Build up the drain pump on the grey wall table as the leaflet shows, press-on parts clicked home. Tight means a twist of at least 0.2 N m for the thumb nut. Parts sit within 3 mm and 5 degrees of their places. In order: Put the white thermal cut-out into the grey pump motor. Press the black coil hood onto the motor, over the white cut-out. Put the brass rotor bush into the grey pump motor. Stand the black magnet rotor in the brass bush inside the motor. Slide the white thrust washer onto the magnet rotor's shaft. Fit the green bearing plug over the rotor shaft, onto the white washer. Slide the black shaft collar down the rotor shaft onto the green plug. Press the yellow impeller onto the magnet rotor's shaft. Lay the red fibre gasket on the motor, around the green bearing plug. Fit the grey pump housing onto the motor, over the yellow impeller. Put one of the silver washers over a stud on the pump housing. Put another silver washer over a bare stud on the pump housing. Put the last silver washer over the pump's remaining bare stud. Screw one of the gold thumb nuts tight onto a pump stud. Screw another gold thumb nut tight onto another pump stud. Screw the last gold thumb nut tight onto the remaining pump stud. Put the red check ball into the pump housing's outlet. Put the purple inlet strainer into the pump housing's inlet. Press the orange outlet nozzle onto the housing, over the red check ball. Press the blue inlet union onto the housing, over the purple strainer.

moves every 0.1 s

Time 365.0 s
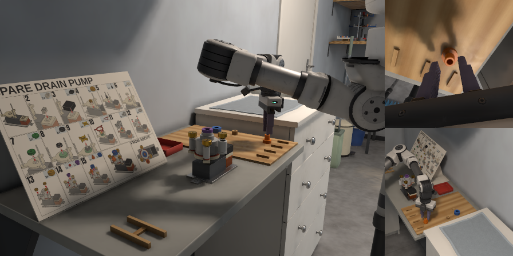C515 R567580537500600500493500600030e517513462

R501515501
R500513501
R500509500
R500504500
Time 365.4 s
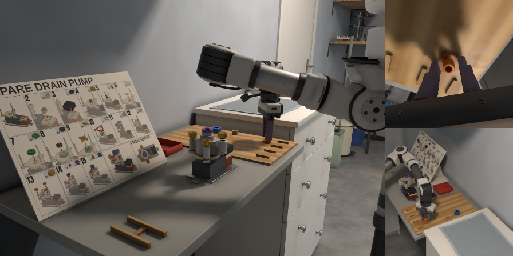C515 R567585537500600500493500600030e517515463

hold
hold
R500500500500500500479
hold
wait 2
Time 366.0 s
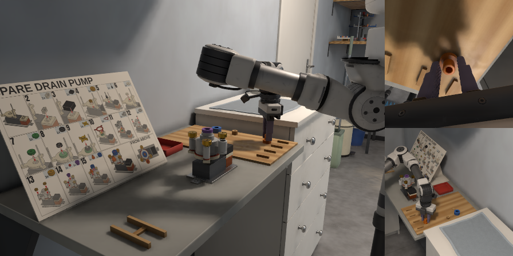C515 R567585537500600500493500600020e517515463

hold
hold
R500499500
R500492500
R499484498
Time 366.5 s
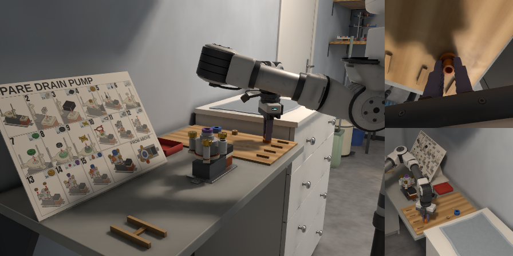C515 R567584537500600500493500600017e517515463

R495473491
R489465482
R482464472
R477469464
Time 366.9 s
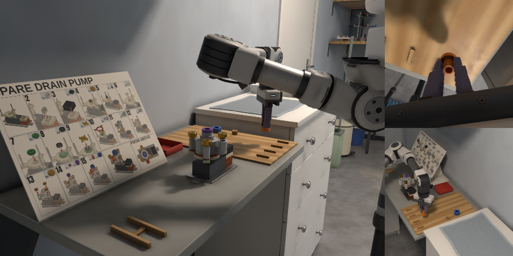C515 R563571530500600500493500600017e517509452

R474475458
R473480455
R473483454
R472485453499500501500
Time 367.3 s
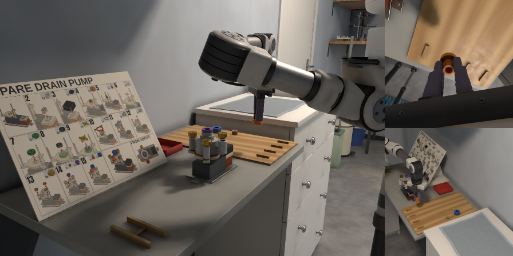C515 R552561512500600501494499600017e518509428

R471485453
R472485454
R472485454
R471486453e527503449
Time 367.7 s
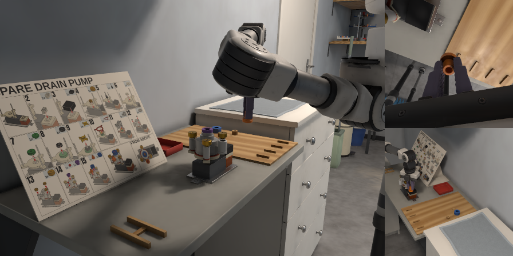C515 R542556495500600501494499600017e525513405

R471486453e533495451
R472486453e537490455
R472488453e537493460
R472493454499500500500e537492466
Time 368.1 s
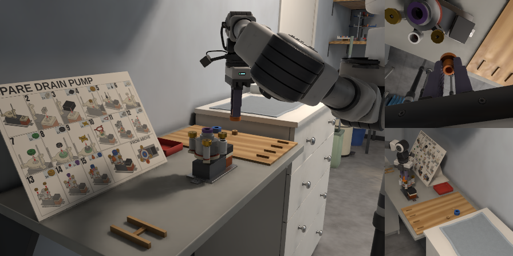C515 R529549473500600500494500600017e540511385

R475506461e532496472
R481518470e523505478
R490523483
R496520494
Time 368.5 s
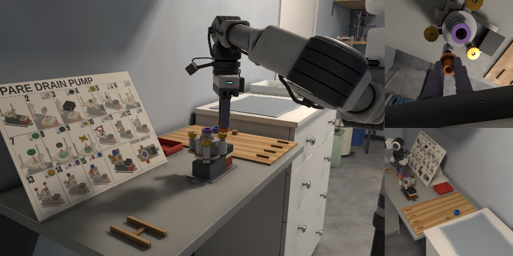C515 R521555459500600500494500600017e550512375

R499512500
hold
hold
hold
R501502500
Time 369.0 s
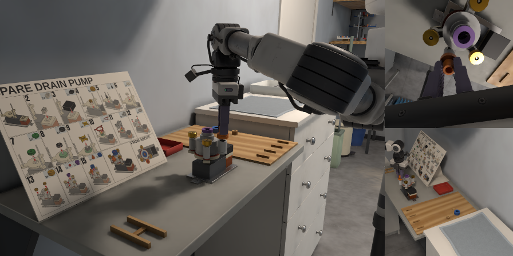C515 R521558459500600500494500600017e549514375

R501504501501500499500
R500505501
R500505500
R500504500
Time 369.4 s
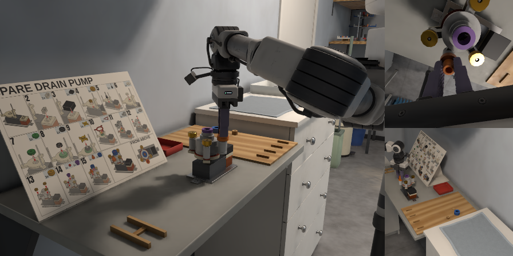C515 R521560460501600501494500600017e549515375

R500504500
R500504500
R500505500
R500506500
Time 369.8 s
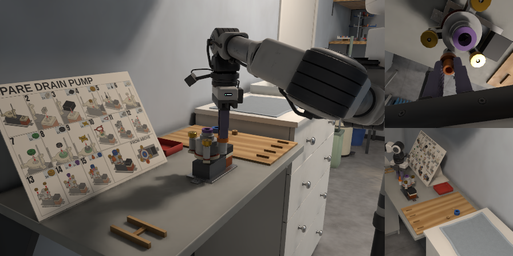C515 R521560460500600501494499600017e549516375

R500507500
R500509500
R500510500
R500509500
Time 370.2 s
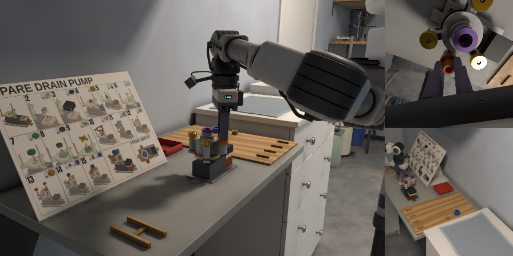C515 R521562460500600501494499600017e549516374

R501507500
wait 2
R500504500
R500501500
hold
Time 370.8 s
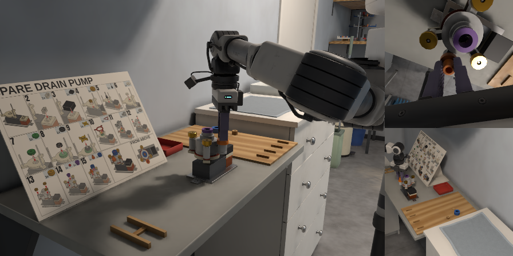C515 R521562460500600500494500600017e549516375

hold
R501501500500500500510
R501501500500500500509
hold
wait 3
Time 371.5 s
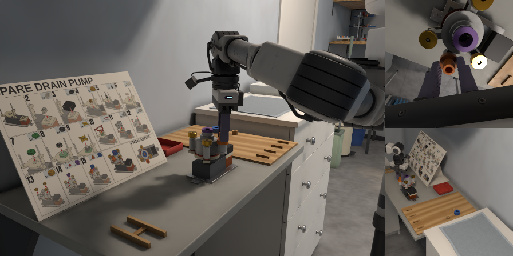C515 R521562459500600500494500600026e549516374

R499498500
R499492500
R500484501500500500524
R501473507
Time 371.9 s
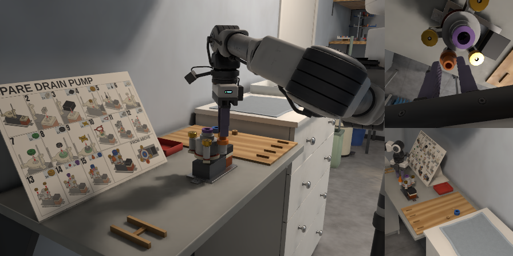C515 R521557460501600501494499600026e549515375

R501467516
R501474532
R501488546
R502500554e469480544
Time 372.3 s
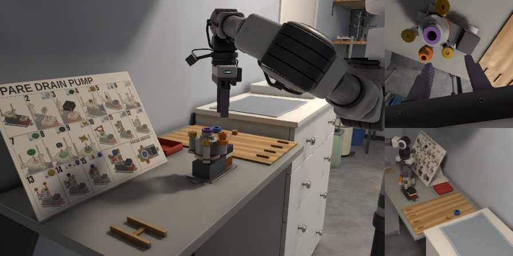C515 R521549475501600500494500600050e541507385

R503506556
R503509555
R502510555e466508550
R502510555e468512552
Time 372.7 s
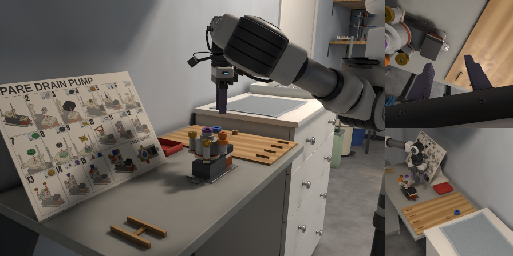C515 R522552498501600500494500600050e528503405

R502511555e476505553
R502510555e483500553
R502509555
R502510555
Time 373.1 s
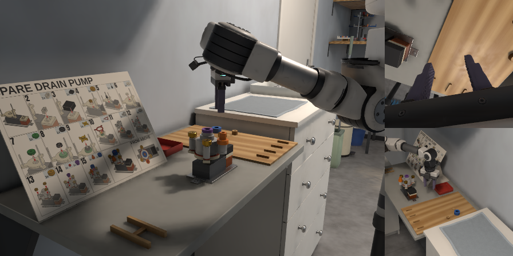C515 R523556521501600500493500600050e520505428

R502510555
R502510555
R501510555
R501511555
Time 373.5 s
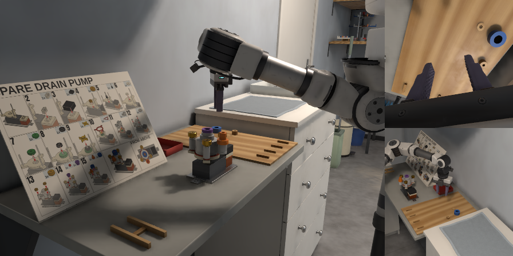C515 R524560544501600500493501600050e518506451

R502513555
R502518553
R501524549
R500531539
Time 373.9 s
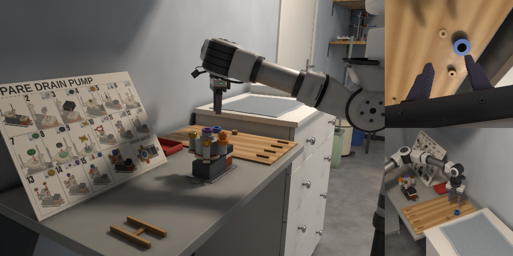C515 R525569565501600499493501600050e521512473

R500535529
R499531516
R499522506
R499511500
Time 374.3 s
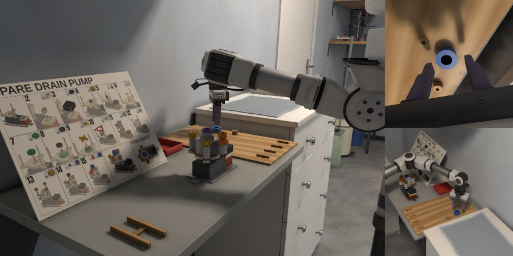C515 R525580571500600500493500600050e522518481

R500504499
hold
hold
R500507499
R500514497
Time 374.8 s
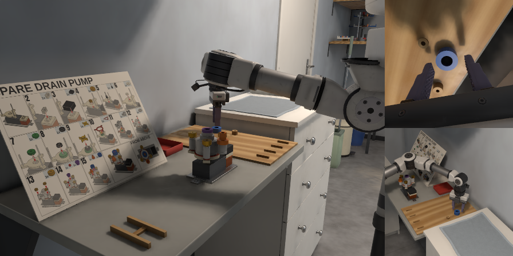C515 R525581571500600500494500600050e522519481

R500517497
R500514498
R500508499
R500503500
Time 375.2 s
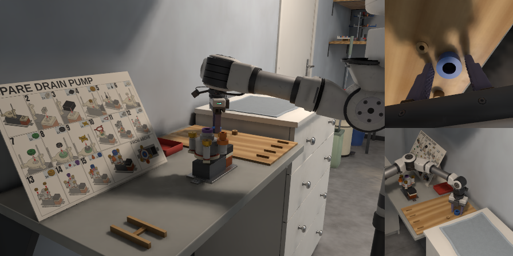C515 R525587570500600500493500600050e521522480

hold
R500500500500500501478
hold
hold
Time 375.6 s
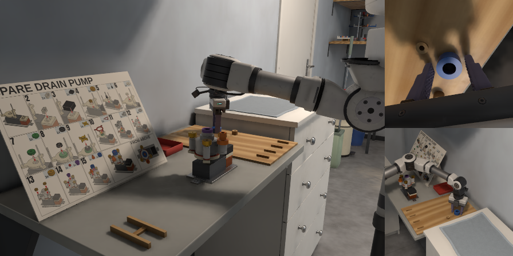C515 R525587570499600500493500600048e521522480

hold
hold
hold
R500495500
R500488500
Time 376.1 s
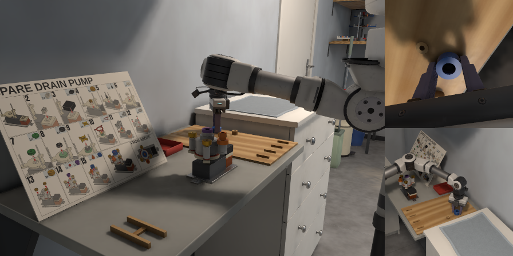C515 R525586570499600500493500600037e521521480

R499477495
R498467486
R496463473
R495465461
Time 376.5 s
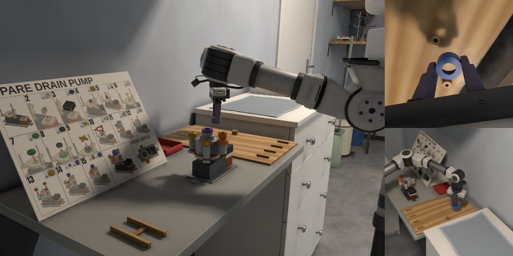C515 R525576566499600500494500600037e520515474

R494471453
R493477449
R493482446
R493484445
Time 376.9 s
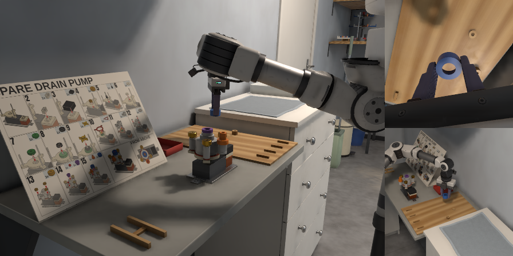C515 R522563544499600501493499600037e517508453

R492485445
R492485445
R492485445499500499500
R493485444
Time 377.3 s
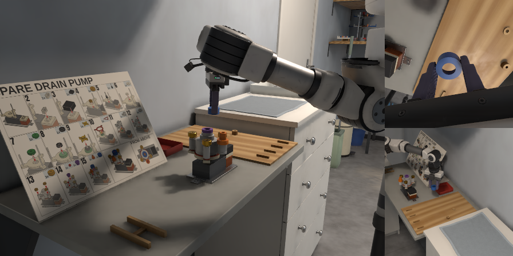C515 R518557521499600501493499600037e519505430

R493485444e515494448
R492485445
R492485445
R492486445
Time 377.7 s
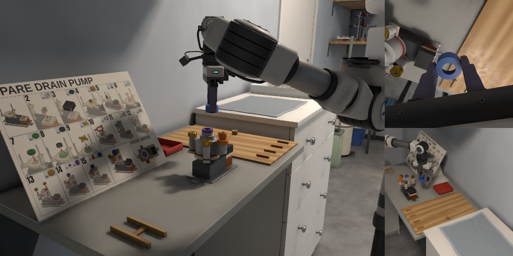C515 R515550498500600501494499600037e526504409

R492487445
R492488445
R493495447499500500500
R493507453
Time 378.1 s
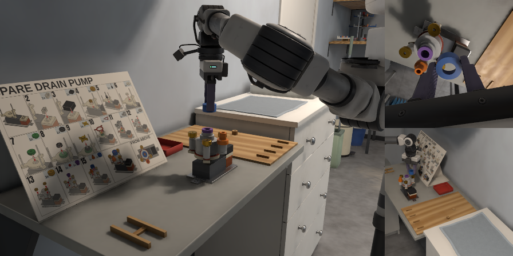C515 R512546475500600500494500600037e537508390

R495516466
R497520483
R499516495
hold
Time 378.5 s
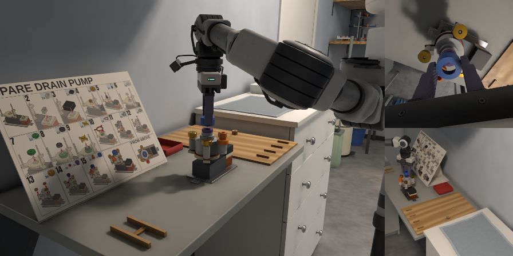C515 R511553466500600500494500600037e541513383

hold
hold
R500502500
R500505500
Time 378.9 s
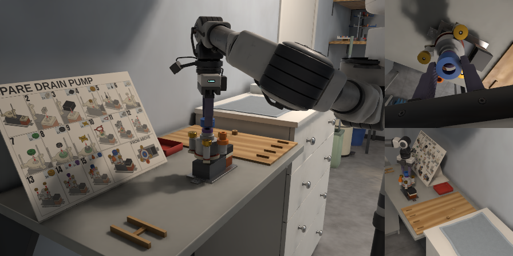C515 R511554466500600500494500600037e541514383

R500506500
R500505501
R500504501
R500504500
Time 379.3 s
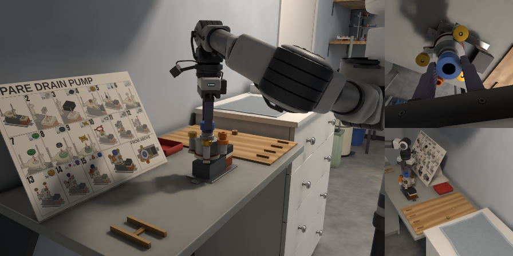C515 R511556466500600500494500600037e541515383

R500504500
R500505500
hold
hold
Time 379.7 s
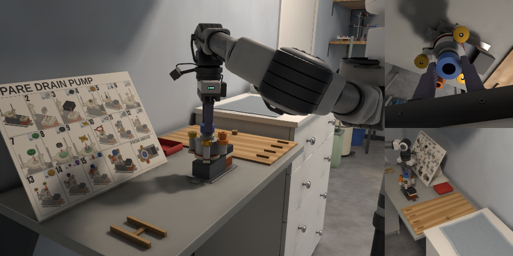C515 R511557466500600500494500600037e540516382

hold
R500502500
R500504500
R500505500
R500504500
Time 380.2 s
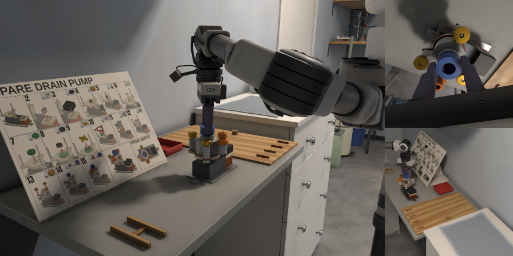C515 R511559466500600500494500600037e540516382

R500504500
R500505500
R500507500
R500510500
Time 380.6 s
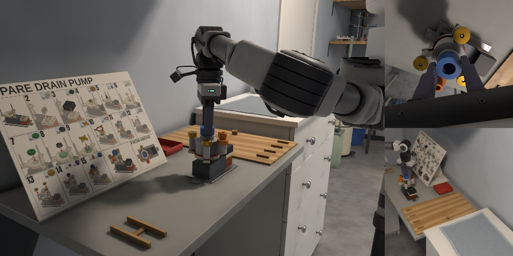C515 R511559466499600500493500600037e540517382

hold
R501510500
hold
R501510500500500499500
R501506500
R501502500
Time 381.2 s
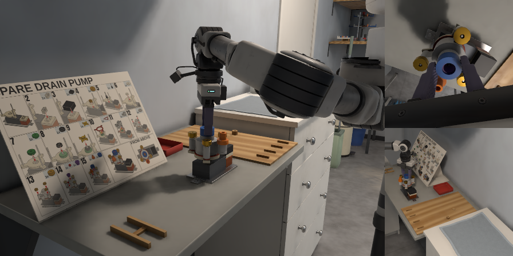C515 R511559466499600500493500600037e540517382

R501499500
R501497500
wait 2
R501497500500500500510
R501497500500500500509
hold
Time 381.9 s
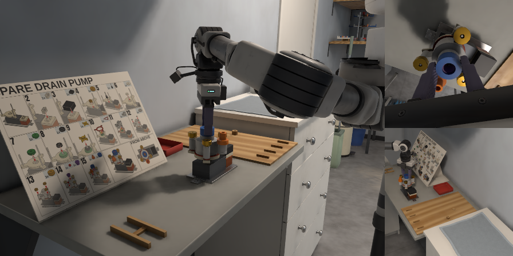C515 R511559466499600500493500600037e541517382

hold
hold
hold
R499496500
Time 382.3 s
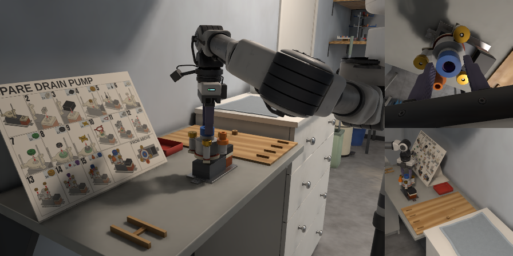C515 R511559466500600500493500600046e541516382

R500488500
R501477499500500500534
R504465499e505480503
R511458497
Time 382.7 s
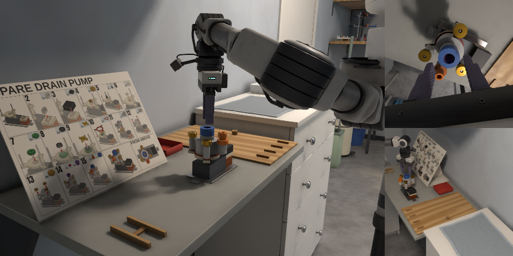C515 R511552466500600500493500600046e542512383

R520459494
R524469493
R521481494
R514491496
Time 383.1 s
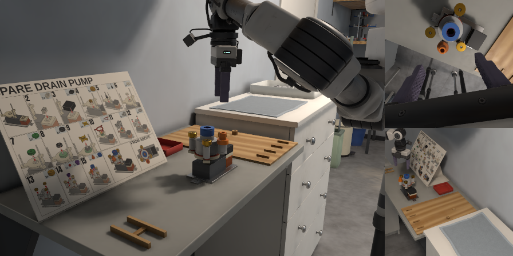C515 R520536463499600500493500600080e546505381

R506497498
hold
hold
hold
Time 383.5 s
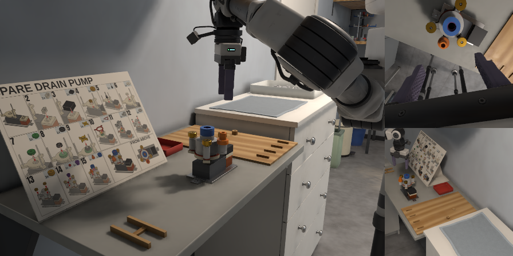C515 R522535463500600500494500600080e547505381

hold
hold
hold
hold
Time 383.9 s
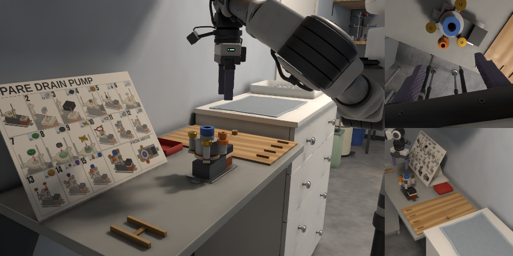C515 R522535463500600500494500600080e547505381

hold
hold
hold
hold
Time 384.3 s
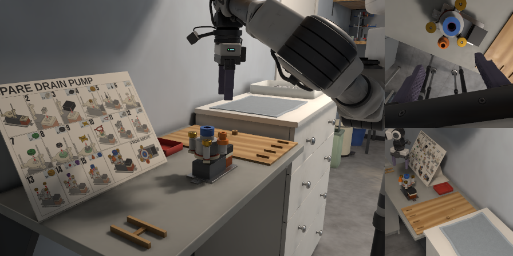C515 R522535463500600500494500600080e547505381

done
